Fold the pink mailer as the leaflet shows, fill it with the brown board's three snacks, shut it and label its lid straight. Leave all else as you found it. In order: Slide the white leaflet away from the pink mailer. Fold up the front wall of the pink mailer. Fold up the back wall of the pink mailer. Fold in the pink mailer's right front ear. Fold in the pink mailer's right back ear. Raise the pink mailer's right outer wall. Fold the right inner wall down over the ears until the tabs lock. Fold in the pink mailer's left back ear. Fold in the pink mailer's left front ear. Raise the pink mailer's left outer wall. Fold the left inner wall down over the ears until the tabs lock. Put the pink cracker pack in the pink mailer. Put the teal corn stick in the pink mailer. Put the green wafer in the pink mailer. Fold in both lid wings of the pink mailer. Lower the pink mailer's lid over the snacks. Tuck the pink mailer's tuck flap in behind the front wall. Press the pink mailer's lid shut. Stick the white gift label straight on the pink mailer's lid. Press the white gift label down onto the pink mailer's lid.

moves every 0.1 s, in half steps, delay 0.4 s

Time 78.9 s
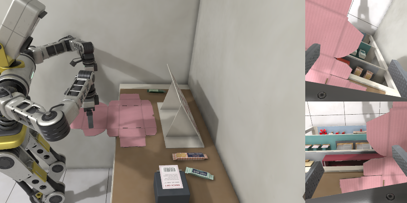C531 R437668475500600500472500596110e426622404 L419665557500600500472500596110e378625614

hold
R500494500 L500494500
R500480500e500482500 L500480500e500482500
R500464500e500466500 L500464500e500464500
R500454500e500456500 L500454500e500456500
R500454500e500456500 L500454500e500458500
R500460500e500460500 L500460500e500460500
R500474500e500466500 L500474500e500466500
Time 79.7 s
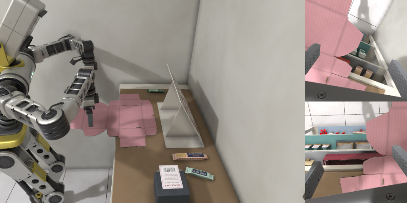C531 R437665475500600500472500596110e426621404 L419661557500600500472500596110e378624614

R500490500 L500490500
hold
hold
hold
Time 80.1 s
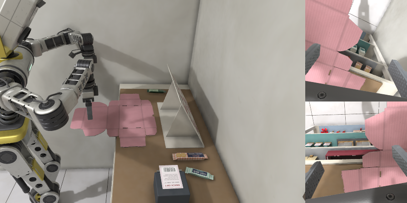C531 R437655475500600500472500596110e426611404 L419652557500600500472500596110e378614614

hold
L514494459497500490500
L529490417495500480500
L536488402493500476500
L536488402491500475500
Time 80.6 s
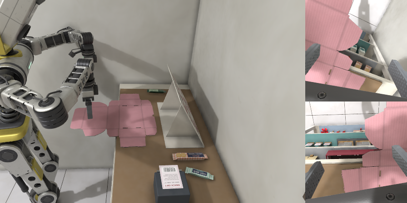C531 R437655475500600500472500596110e426609404 L419651557500600500472500596110e378612614

L533490404491500475500
L531490412493500478500
L519494445497500486500
L505498480
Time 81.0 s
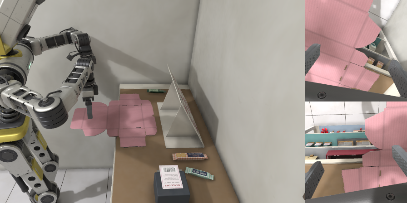C531 R437655475500600500472500596110e426609404 L424650542512599497473506596110e386611607

L500500500498500500500
hold
B500500499
B499500492
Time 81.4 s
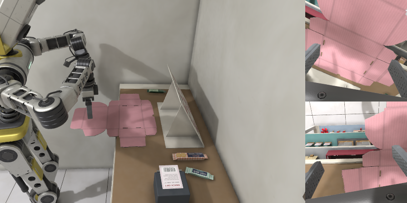C531 R437655475500600500472500596110e426609404 L430648525527596493474515596110e395610597

B497500479
B494500463
B492500450
R498500496 L498498496 B491501440
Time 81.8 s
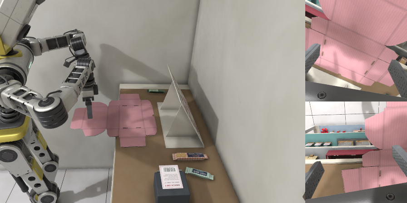C531 R437655475500600500472500596110e426609404 L430648525527596492474515595110e395610597

B490501433
B490501430
L500500500 B490500430
B490500434
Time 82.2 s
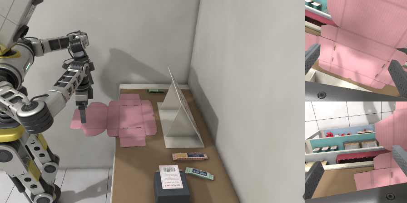C531 R432655465500600500482500598110e414609395 L431648515526596489484515598110e403610590

B491501441
B493501452
B495500465
R502500502 L502500502 B497500480
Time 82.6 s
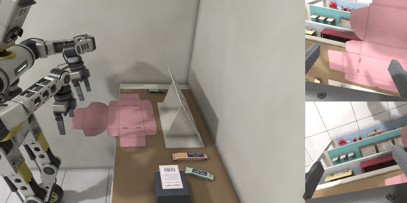C531 R418655445500600500503500600110e387609380 L428648494523596484505515599110e417610573

B502500490
L502500504 B512500485
R504500500 L502502500 B525499468
R504502496 B536498451
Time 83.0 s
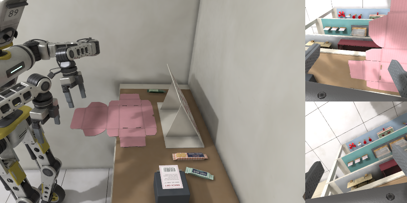C531 R406655432500600500518500598110e365609374 L423648480520596481520515597110e424610560

L502502494 B542498443
B541498444
B534499454
B522499471
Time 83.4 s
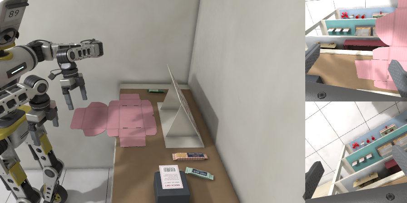C531 R407654428500600500524500597110e363609371 L426647474519596479526516595110e433610553

hold
R498498504 L498498506
hold
hold
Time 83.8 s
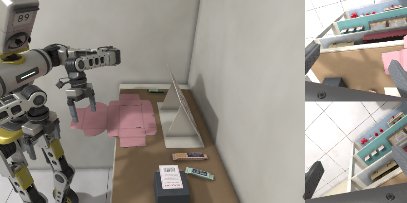C531 R412655410500600500540500592110e359609362 L439648452515596477541515590110e457610531

hold
L500500498
hold
hold
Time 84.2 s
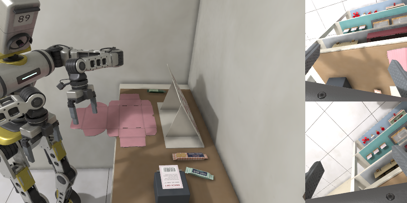C531 R412654409500600500541500591110e358609361 L439648451515596476542515589110e460610528

L534484534496482502460
L568468568492464502460
L584462583488450503460
L584462579486442503471
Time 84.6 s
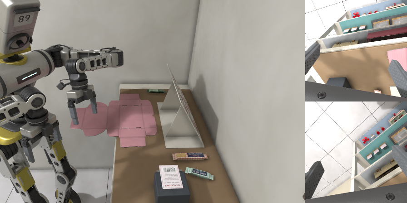C531 R412655409500600500541500591110e358609361 L439648450515596476542515589110e459610528

L584464577484438503500
L584466577482438505500
L584466579482440505500
L586468577480440505500
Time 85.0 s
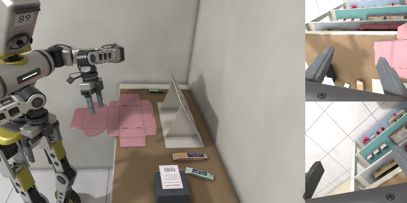C531 R412654409500600500541500591110e358609361 L451642462519595475520521596066e459609543

L586468575478440505500
L586470577478442505500
L588470577476442505500
L590474575474442505500
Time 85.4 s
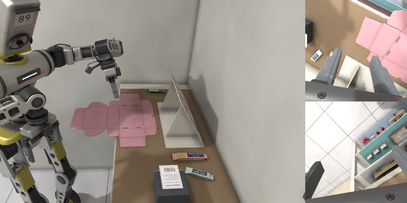C531 R412655409500600500541500591110e358609361 L470634479528592473475534591046e455610561

L590476573474442505500
L592480573472444506500e485496521
L594484571470444506500
L596492569472446504500
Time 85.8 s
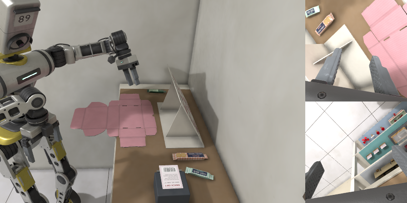C531 R412655408500600500541500591110e358609361 L489628496536589472437546563046e449610573

L599510558476458503500
L594526543482472503500
L557522523492486502500
L518508505
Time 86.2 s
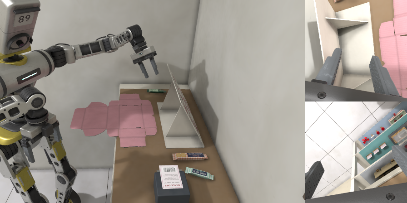C531 R412655408500600500541500591110e358609361 L510623512545584470416551519046e445611578

L500500498500500498500
hold
L502502498
L508510494
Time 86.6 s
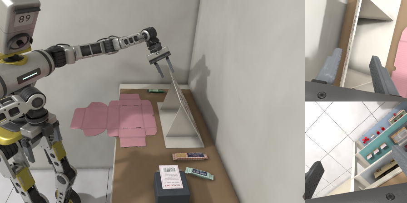C531 R412655408500600500541500591110e358609361 L528627522549582470413549492046e447612576

L515522489
L523538485
L527546483
L527544483
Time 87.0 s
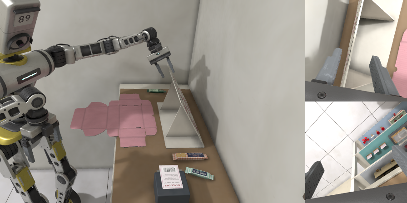C531 R412655408500600500541500591110e359609361 L528627522550581470414550492046e447612576

L523534487
L514524493
L508514494
hold
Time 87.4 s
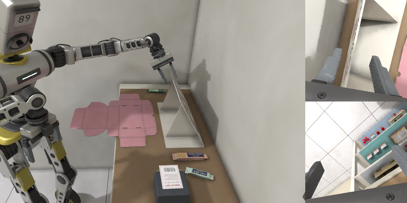C531 R412655408500600500541500591110e359609361 L532634519549582470414550492046e449615573

L500502498
hold
hold
L500500502500500500493
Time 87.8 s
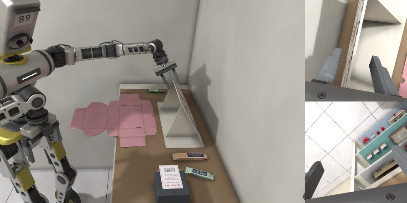C531 R412655408500600500541500591110e359609361 L536640517550581470414550492046e451616570

hold
L500500500500500500493
L500500500500500500493
L500500500500500500493
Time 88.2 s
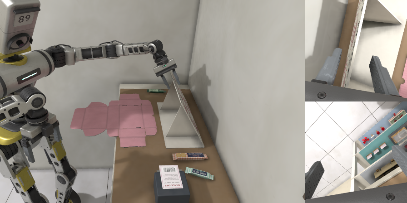C531 R412655408500600500541500591110e359609361 L536640517550581470414550492046e451616570

L500500500500500500493
L500500500500500500493
L500500500500500500493
L500500500500500500493
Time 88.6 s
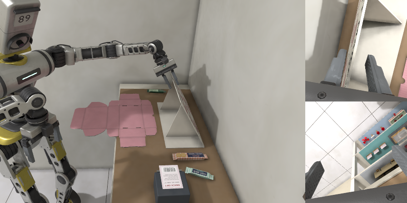C531 R412655408500600500541500591110e359609361 L536640517550581470414550492032e451616570

L500500500500500500493
L500500500500500500494
hold
L498504500500500502497
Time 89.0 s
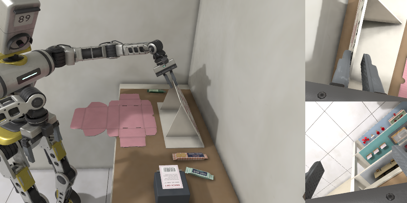C531 R412655408500600500541500591110e359609361 L536640517550581470414550492018e451616570

hold
L500502500500500500497
hold
hold
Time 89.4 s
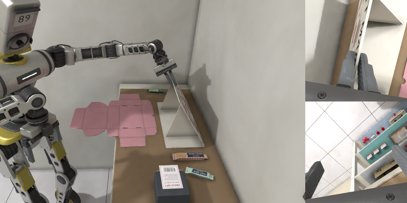C531 R412655408500600500541500591110e359609361 L536639517550581470414550492007e451616570

L500498500
L500494500
L500486500
L500478500
L508478498
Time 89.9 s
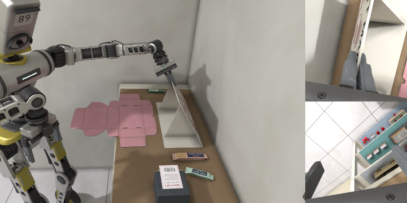C531 R412655408500600500541500591110e359609361 L536640517550581470414550492003e451616570

L518484501
L530492502
L538494502
L536496502
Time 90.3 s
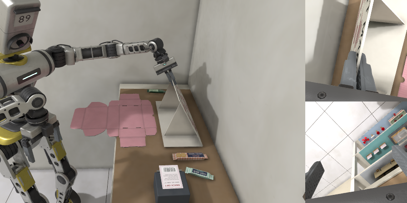C531 R412655408500600500541500591110e359609361 L536637517549582470413549492003e451616570

L528498502
L514504503
L504510502
L500514500
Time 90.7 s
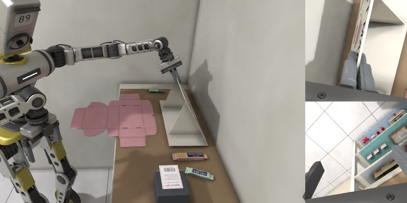C531 R412655408500600500541500591110e359609361 L543636517549582470413549492003e454614564

L500514500
L498510500
L498504500
L500502500
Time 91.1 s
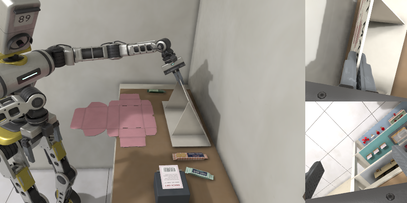C531 R412655408500600500541500591110e359609361 L546638518550581470414550492003e455614561

hold
hold
L504498500
L508496500
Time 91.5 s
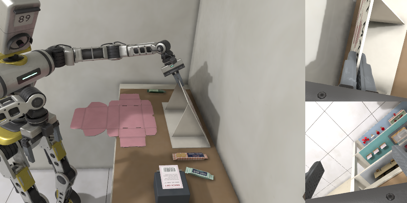C531 R412655408500600500541500591110e359609361 L546640517550581470414550492003e455615561

L512498501
L510500501
L506502500
L504502500
hold
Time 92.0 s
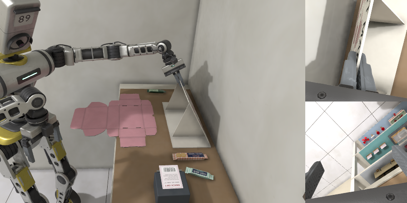C531 R412655408500600500541500591110e359609361 L547639517549582470413549492003e455615560

hold
L502502500500500500537
hold
hold
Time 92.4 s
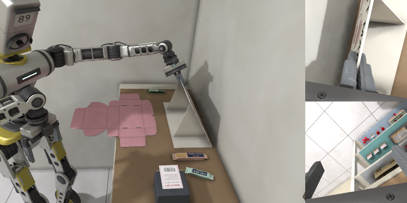C531 R412655408500600500541500591110e359609361 L548640517550581470414550492003e456614559

hold
hold
hold
L498500502
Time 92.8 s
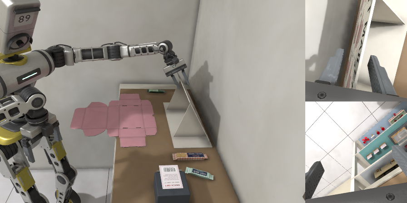C531 R412655408500600500541500591110e359609361 L548640518550581470414550492040e456614559

L494492504
L488480507
L477462513
L469450518
L467446520
L463450514502500500500
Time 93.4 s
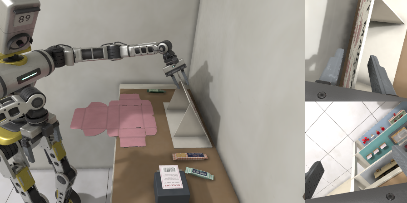C531 R412655408500600500541500591110e359609361 L548639518550581470414550492040e456614559

L445464489504502502500
L424482460508506506500
L426510434512508509500
L436538418514510509500
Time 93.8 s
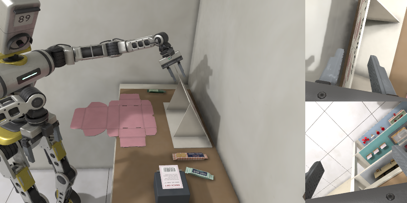C531 R412655408500600500541500591110e359609361 L542629521550581470414550492040e453612565

L449556411513512511500
L455562413513512511500
L459564414513510511500e521508453
L463566414513510511500e521510445
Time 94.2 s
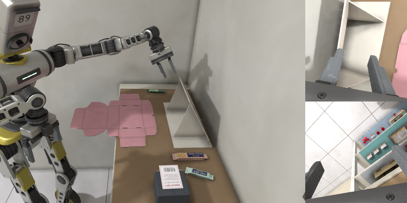C531 R412654409500600500541500591110e359609361 L528625514546584473412548498040e451611569

L467568414511512511500e521514441
L469570416511512511500
L471570416511512511500
L473570416511512511500
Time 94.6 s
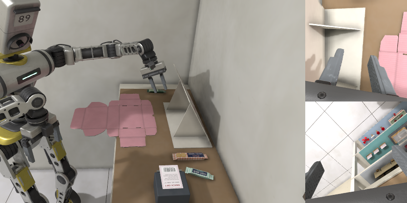C531 R412654408500600500541500591110e359609361 L517638495538590479409540510040e455613561

L473572416511512511500
L472574418511512511500
L474572418509512511500
L476572419510510509500
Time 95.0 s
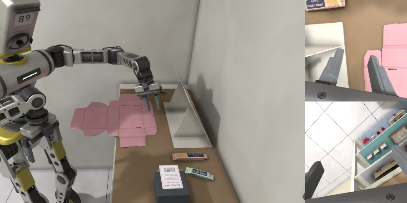C531 R412655408500600500541500591110e359609361 L510654477529595484408532521040e459617546

L479572417508508506500
L480568423506508506500
L489542453
L497514486
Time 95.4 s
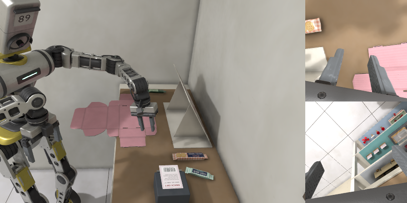C531 R412655408500600500541500591110e359609361 L504670458519598490408521532040e459622527

hold
hold
B500500499
B502500489
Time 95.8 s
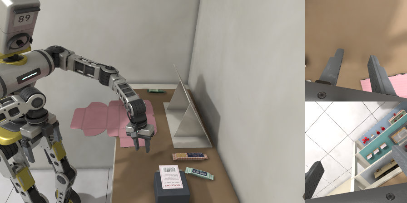C531 R412655408500600500541500591110e359609361 L500683443514599495409515538040e454626508

B505500472
L498500496 B508500456
R498502496 B510499447
R498500498 B510499448
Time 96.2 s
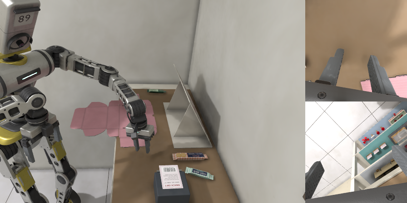C531 R412655408500600500541500591110e358609361 L500683443515599494409516538040e454626508

B508500459
B505500477
B502500496
R502500502 L502500504 B501500512
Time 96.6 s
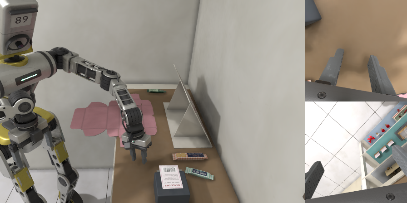C531 R405655400500600500552500586110e346609360 L496683424514599492414516548040e459626494

B503500525
B506500536
R504500500 L502502500 B508500546
L502500502 B509501556
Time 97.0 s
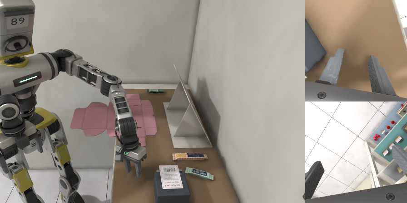C531 R400655395500600500558500581110e338609359 L493683412513599491418516555040e461626484

B510501564
L502500502 B512501570
B512500574
B512501576
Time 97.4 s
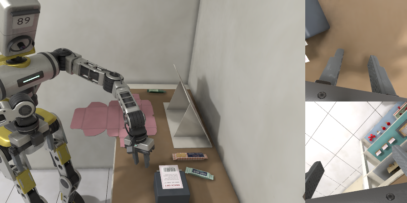C531 R411655399500600500550500587110e353609357 L501683425514599493413516546040e463626494

R500500502 B512501576
B512501574
B512501570
B511500564
